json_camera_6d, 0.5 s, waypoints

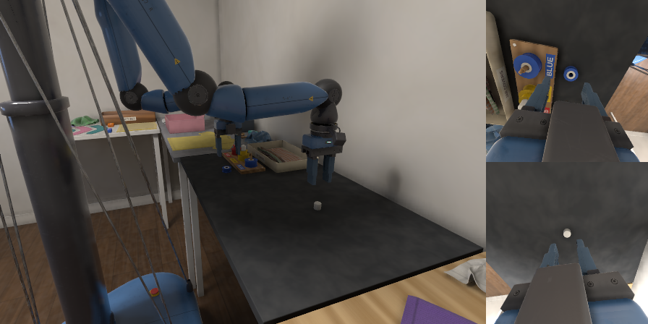R 209 44 757, 2 95 32, 94 -12 31, 38. L -55 -38 1059, 1 95 32, -94 12 -32, 63. Base. Camera 1151, -1 -95 -32
{"right": {"position": [0.209, 0.044, 0.757], "rotation": [-0.332, -0.301, 0.894, 0.943, -0.123, 0.309], "gripper": 0.038}, "left": {"position": [-0.055, -0.038, 1.059], "rotation": [0.338, 0.301, -0.892, -0.941, 0.121, -0.316], "gripper": 0.063}, "base": [0.000, 0.000, 0.000]}

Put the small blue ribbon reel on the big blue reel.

{"right": {"position": [0.209, 0.044, 0.757], "rotation": [-0.332, -0.302, 0.894, 0.943, -0.134, 0.305], "gripper": 0.038}, "left": {"position": [-0.062, -0.008, 1.067], "rotation": [0.335, 0.300, -0.893, -0.942, 0.116, -0.314], "gripper": 0.053}, "base": [0.000, 0.000, 0.000]}
